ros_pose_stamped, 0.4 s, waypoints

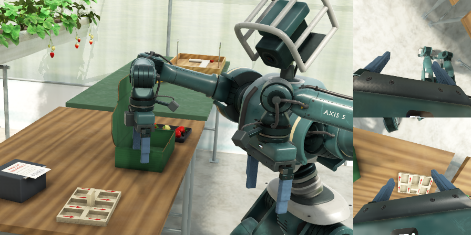R 441 -39 168, 0 0 -100, 8 100 0, 97. L 301 380 217, 0 0 -100, 0 -100 0, 110. Base. Camera 822 1178 643, -35 -89 -28, -93 35 5
right_pose: {position: {x: 0.4409, y: -0.0387, z: 0.1678}, orientation: {x: -0.042, y: -0.999, z: 0.000, w: 0.000}}
right_gripper: {position: 0.0966}
left_pose: {position: {x: 0.3013, y: 0.3795, z: 0.2165}, orientation: {x: -1.000, y: 0.000, z: 0.000, w: 0.000}}
left_gripper: {position: 0.1100}
base: {forward: 0.0000, left: 0.0000, turn_left: 0.000}

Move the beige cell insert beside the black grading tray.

right_pose: {position: {x: 0.5688, y: -0.0719, z: 0.0896}, orientation: {x: -0.237, y: -0.972, z: -0.004, w: 0.000}}
right_gripper: {position: 0.0576}
left_pose: {position: {x: 0.3015, y: 0.3794, z: 0.2164}, orientation: {x: -1.000, y: 0.000, z: 0.000, w: 0.000}}
base: {forward: 0.0001, left: 0.0001, turn_left: 0.000}
